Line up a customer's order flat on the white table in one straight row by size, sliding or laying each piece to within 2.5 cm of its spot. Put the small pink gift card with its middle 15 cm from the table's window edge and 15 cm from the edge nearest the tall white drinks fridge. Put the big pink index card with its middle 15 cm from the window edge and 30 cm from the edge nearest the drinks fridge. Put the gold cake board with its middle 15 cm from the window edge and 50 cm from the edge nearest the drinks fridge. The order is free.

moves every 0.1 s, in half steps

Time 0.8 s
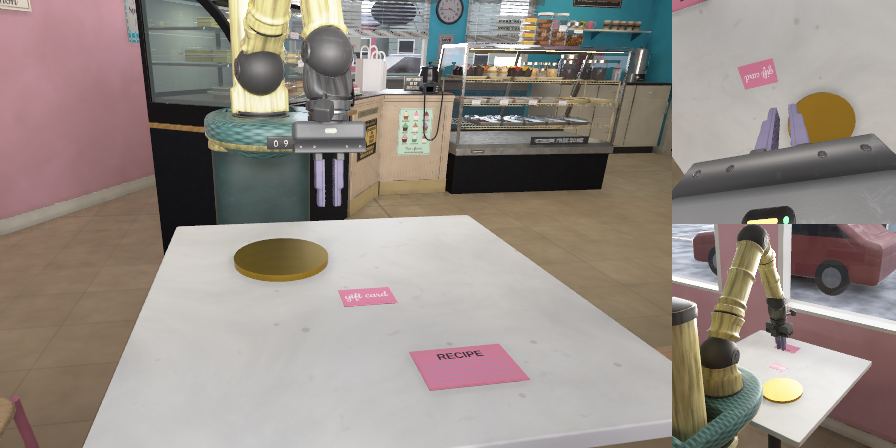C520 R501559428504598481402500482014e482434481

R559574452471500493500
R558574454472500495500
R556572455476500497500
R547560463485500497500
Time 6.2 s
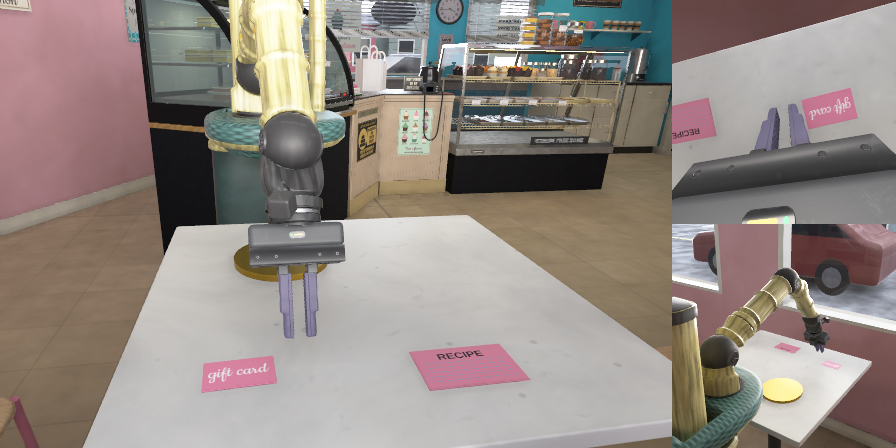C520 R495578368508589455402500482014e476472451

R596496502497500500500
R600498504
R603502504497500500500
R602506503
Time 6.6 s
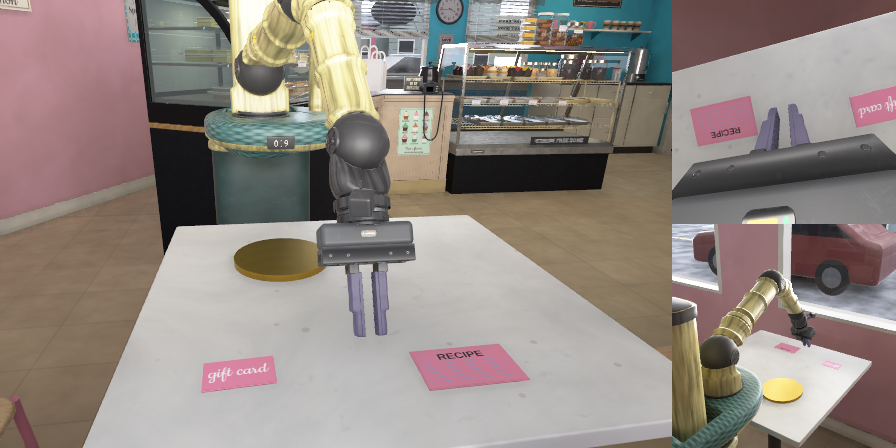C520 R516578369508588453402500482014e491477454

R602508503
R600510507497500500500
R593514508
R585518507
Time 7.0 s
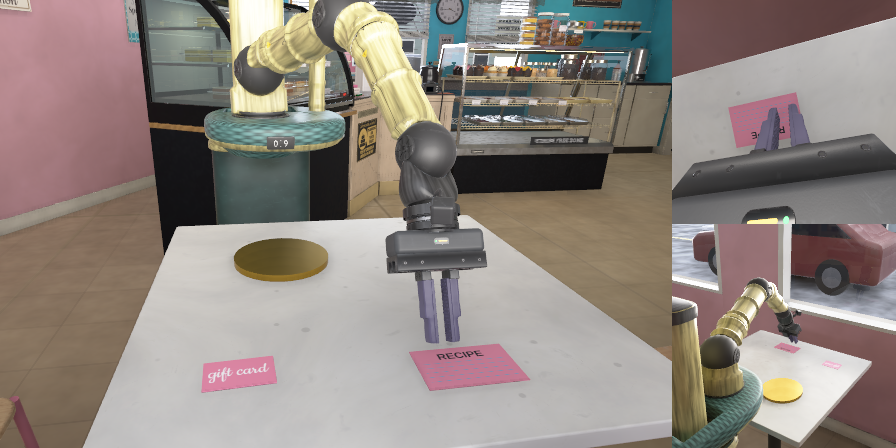C520 R537581369508588452402500483014e505487458

R559518505
R534516503
R514508501
hold
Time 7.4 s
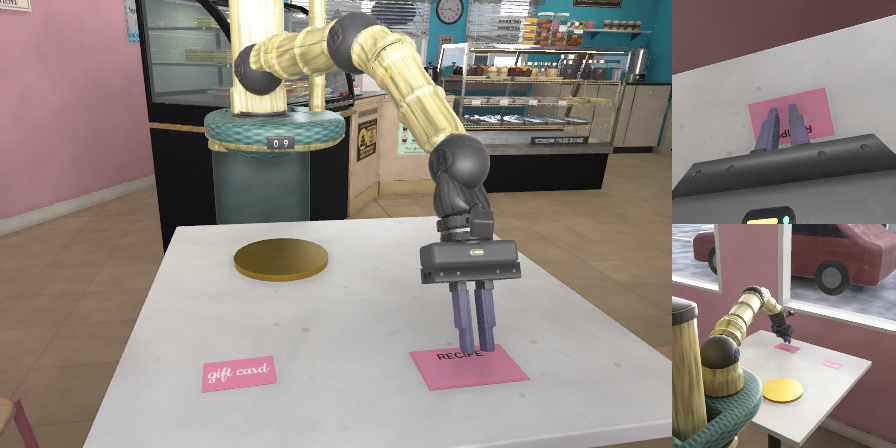C520 R546584370508588452402500482014e509495459

hold
hold
R499514498
R499530498
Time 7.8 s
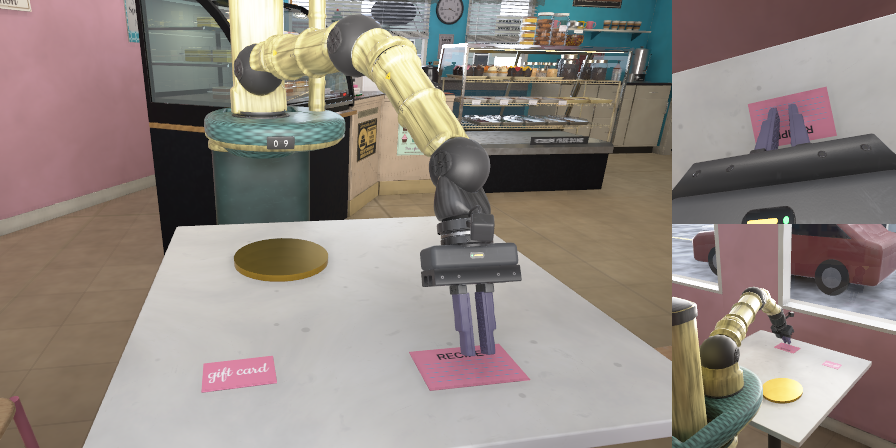C520 R546586370508588452402500482014e509496459

R499532498
R500522500
R500512500
hold
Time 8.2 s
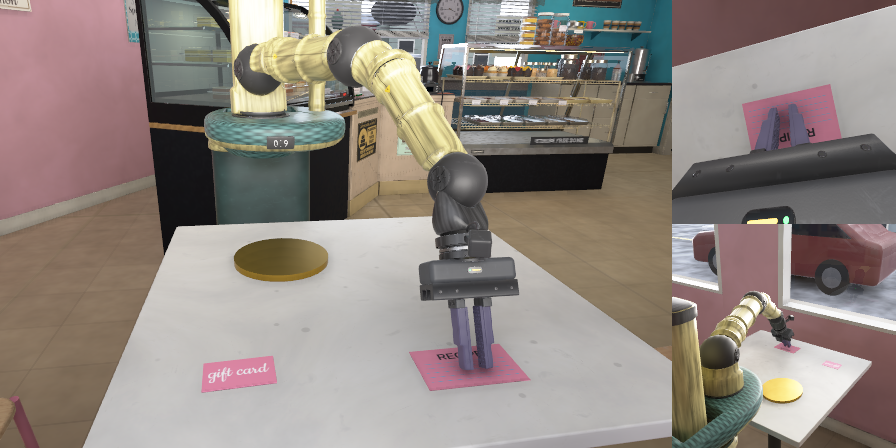C520 R546590370508587452402500482014e510500459

hold
R488508502
R476508502
R456510503
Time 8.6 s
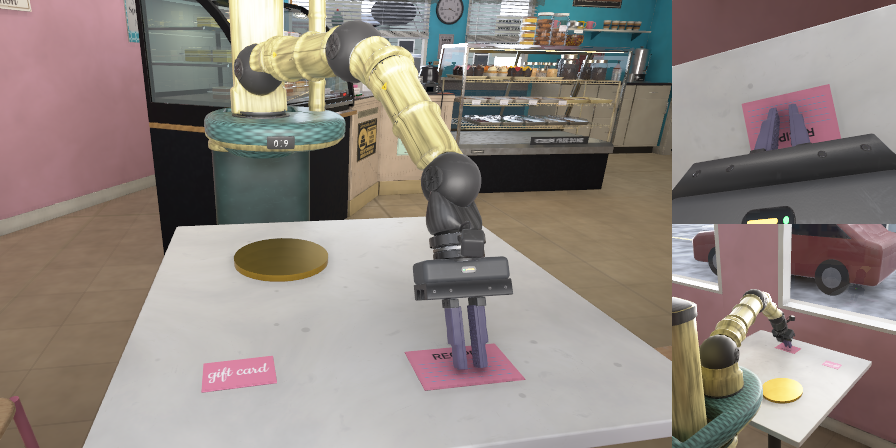C520 R544590370509587452402500482015e509498458

R439510505
R424510507
R416510506
R411510507
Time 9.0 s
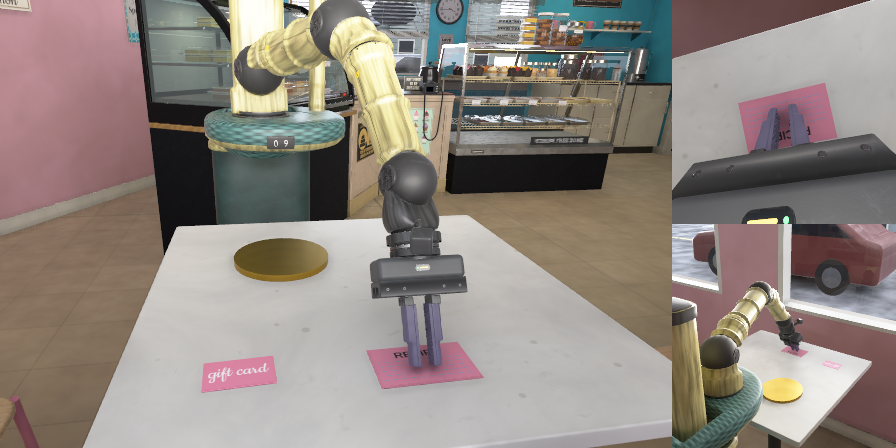C520 R529590371509587451402500482015e503489456

R411510507
R420510508
R430510504
R449510504
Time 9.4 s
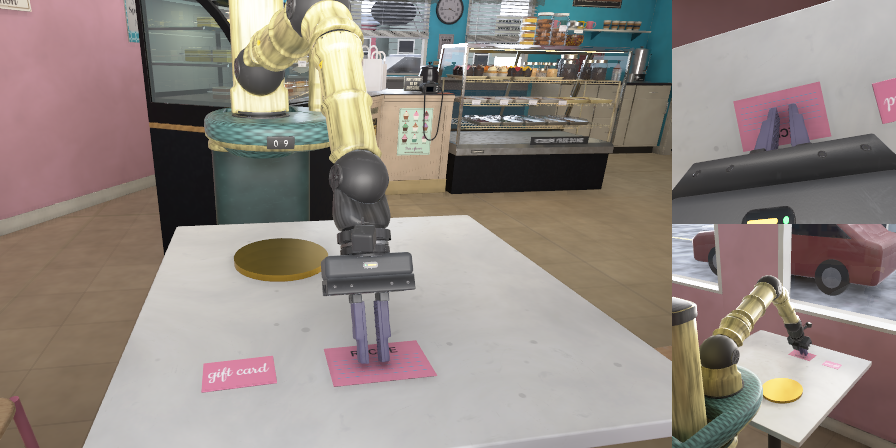C520 R514589372509587451402501482015e493482453

R466510503
R481510503
hold
hold
R496510501
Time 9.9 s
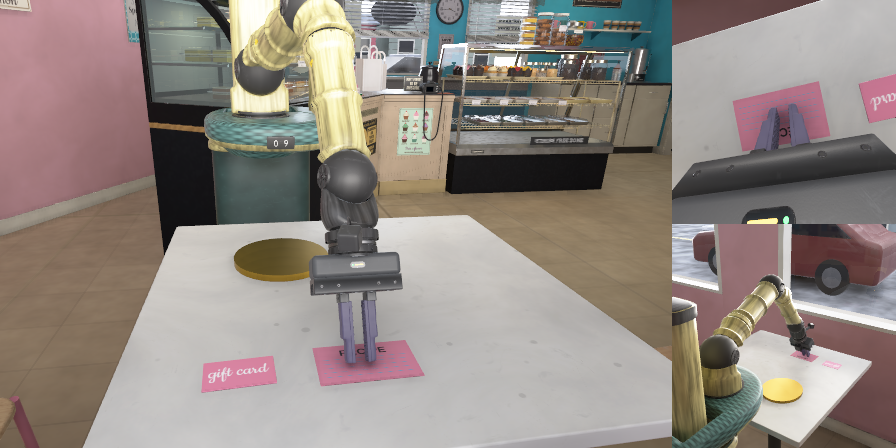C520 R511590372509587451402500482015e491481452

R496506501
R494488502503500500500
R494466508
R489450525503500500500
R480452548505500503500
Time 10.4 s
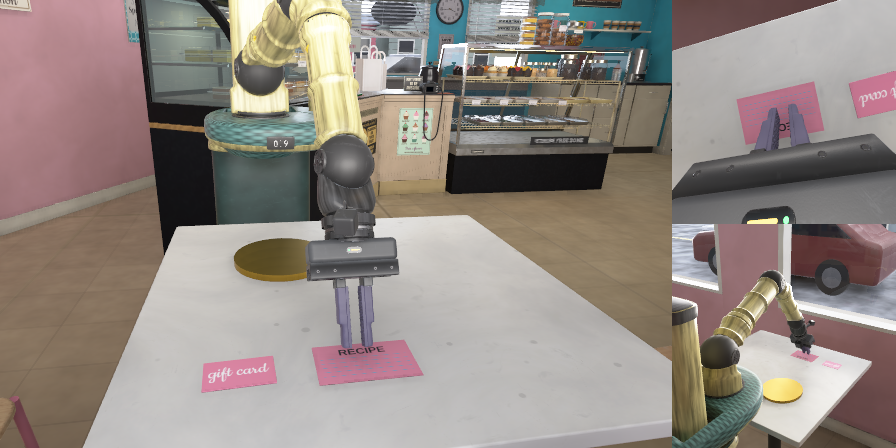C520 R509584375509588453402500482014e489475454

R469464568507500502500
R462476585508500501500
R458484593511500501500
R458490593513500502500
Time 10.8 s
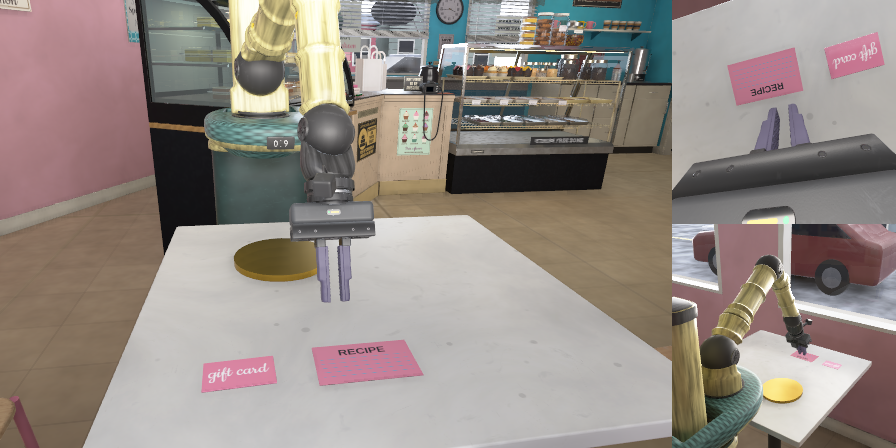C520 R502578392508590458402500482014e486460460

R458496593513500502500
R458498593513500502500
R458500593513500502500
R458502593513500502500
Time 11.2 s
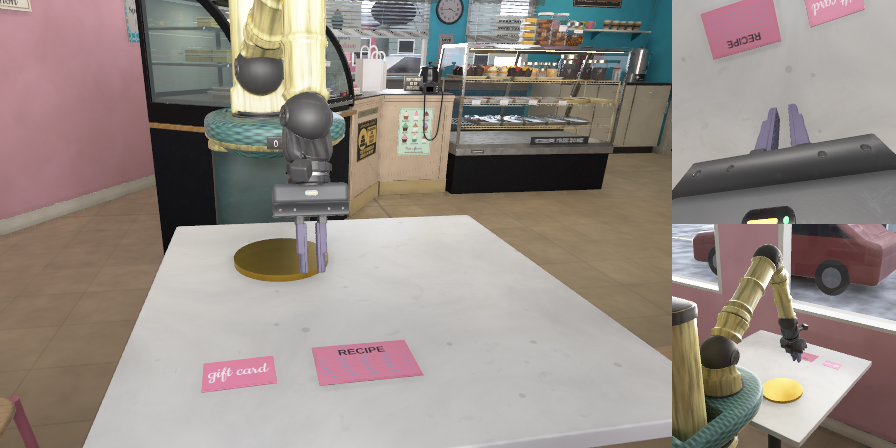C520 R493577412506594466402500482014e482451465

R458504593511500504500
R458506593510500502500
R460508595510500502500
R458510593508500501500
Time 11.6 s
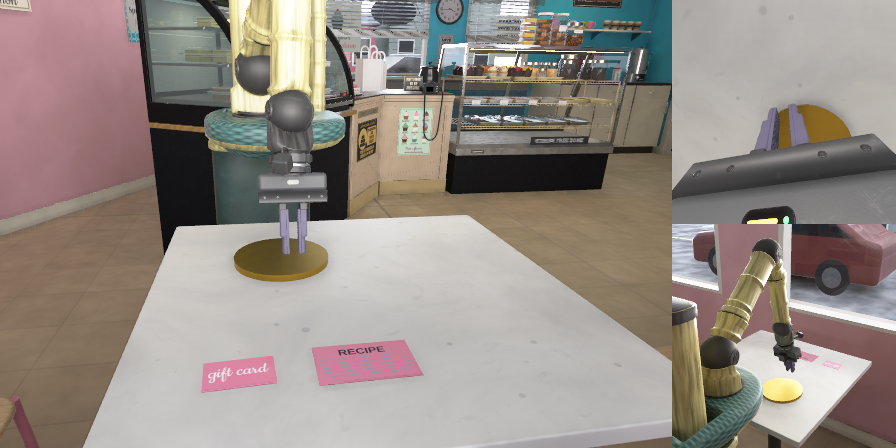C520 R484578432505596473402500482014e480446468

R462512588508500501500e498496504
R465516577e504504499
R476516555e508510494
R486512533e504510492
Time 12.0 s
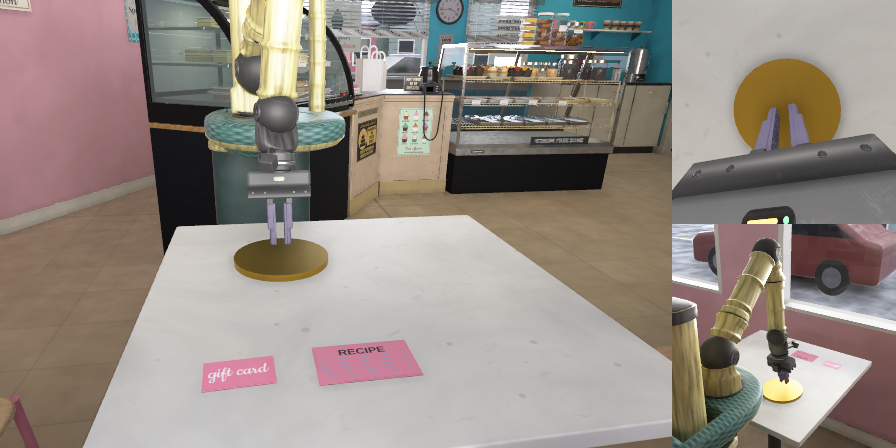C520 R477581448505597476402500482014e480446468

R495508515
hold
hold
R499498498
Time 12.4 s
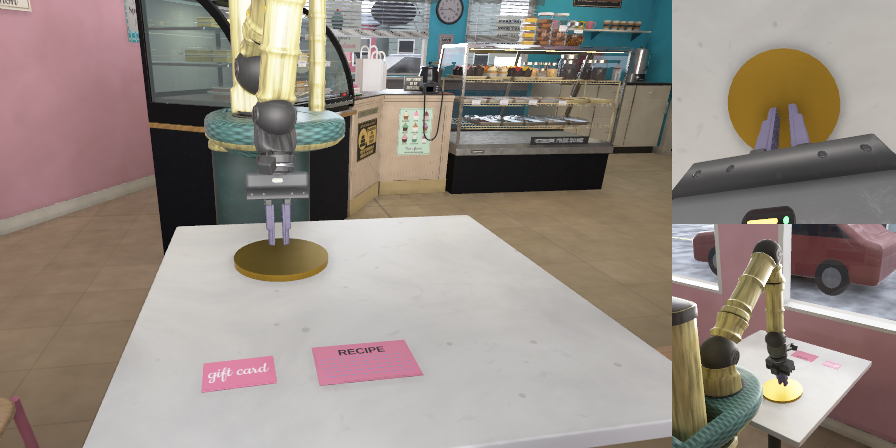C520 R476582450504597476402500482014e480447467

R497500500
R497514500
R497530500
R497530500
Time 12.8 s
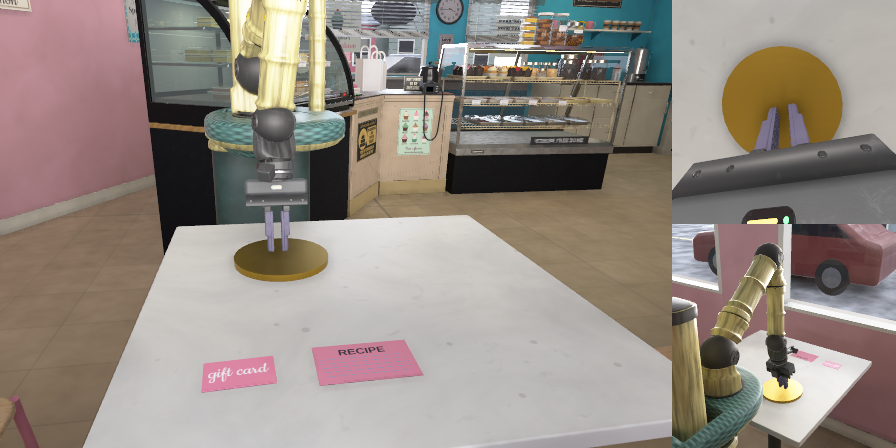C520 R476586450504597477402500482014e481450465

R498522501
R500512503
hold
hold
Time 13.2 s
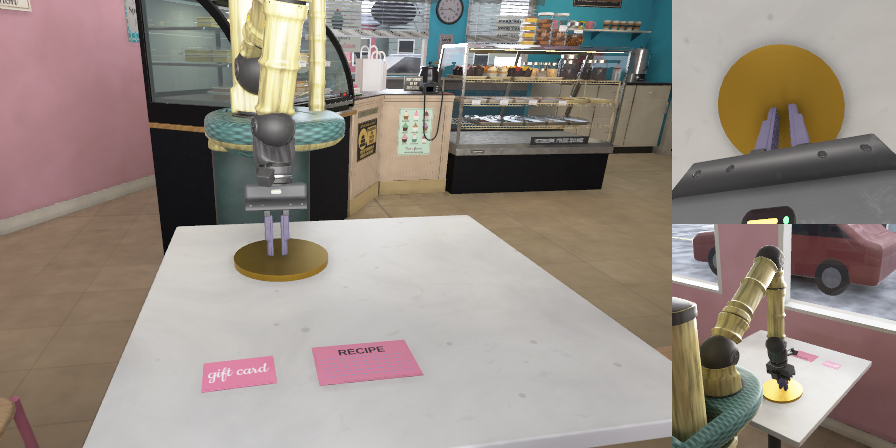C520 R476588450504597476402500482014e481452463

R504506499
R512506495
R528504487497500500500
R540504479
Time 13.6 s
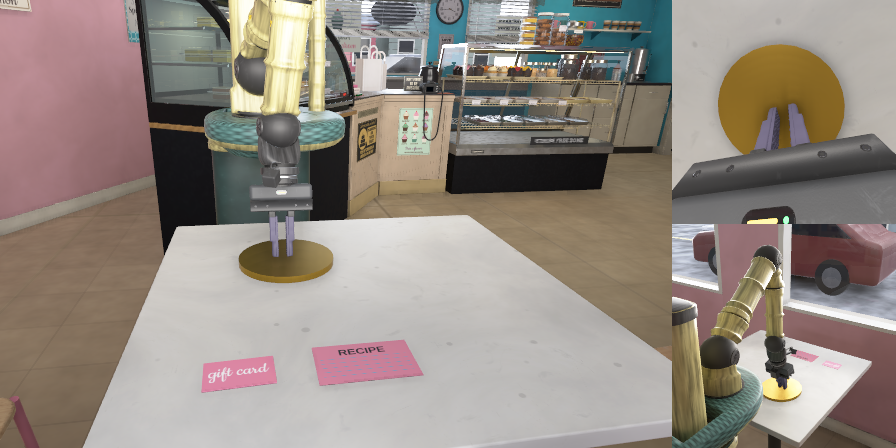C520 R479588448504597475402500482014e483452464

R553504470496500498500
R565504463494500500500
R573502459494500500500
R576502459493500498500
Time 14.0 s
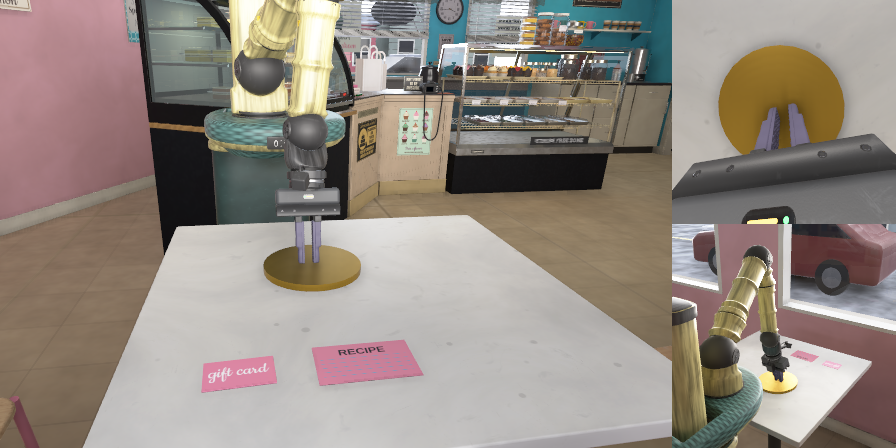C520 R493587441505596472402500482014e492453467

R574502458
R572502458496500498500
R572502458
R572502455496500498500
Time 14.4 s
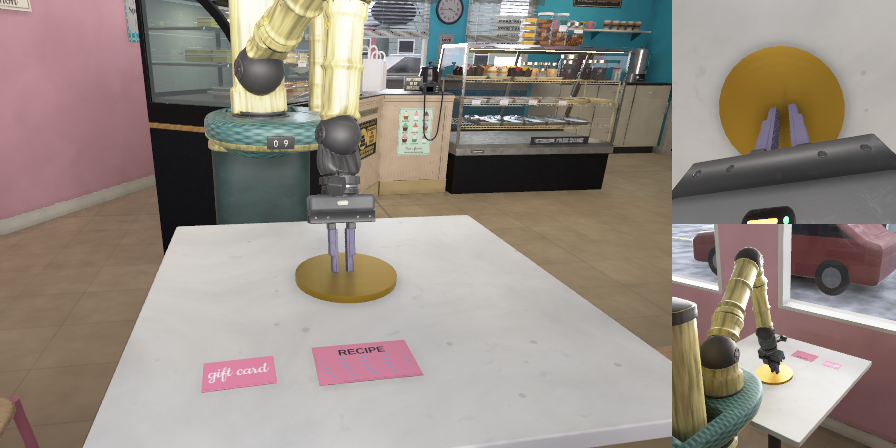C520 R508587431505595470402500483014e501455470

R572502455
R572502455497500500500
R569502455497498500500
R568502453496498498500
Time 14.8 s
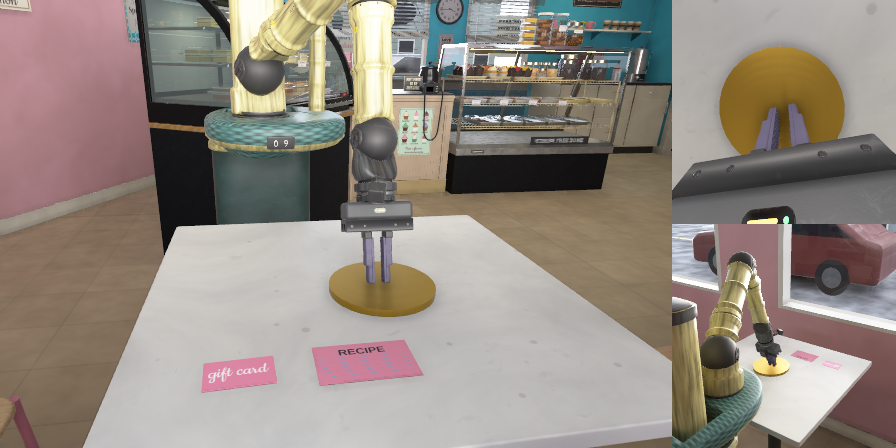C520 R522587422506594468402500482014e508460472

R568502450496500498500
R568502450496500498500
R568502450494500500500
R564502448
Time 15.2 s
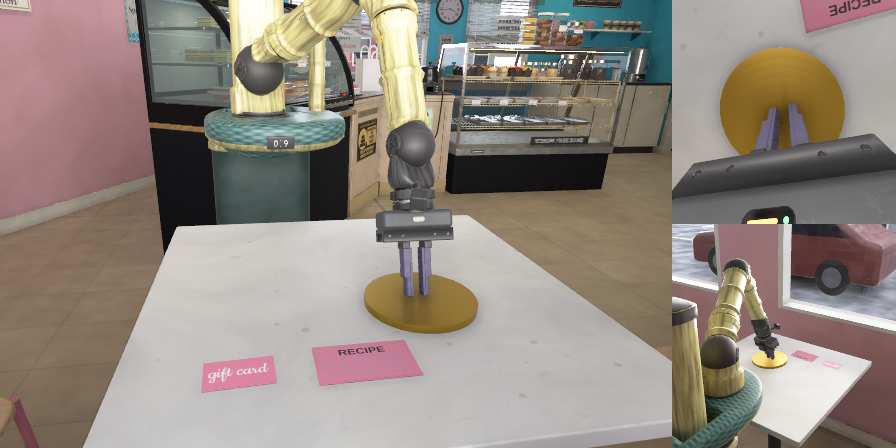C520 R536587411506593465402500482014e515467473

R562502447496500498500
R560502444496500498500
R557500441494500500500
R556500439493500498500
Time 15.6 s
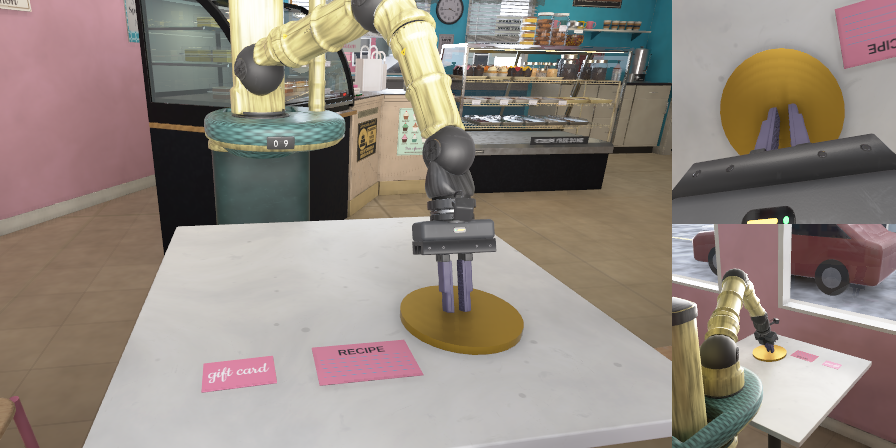C520 R549587399507592462402500482014e519477472

R552500438493500498500
R545500436493500498500
R536500438492500499500
R526500447493500498500
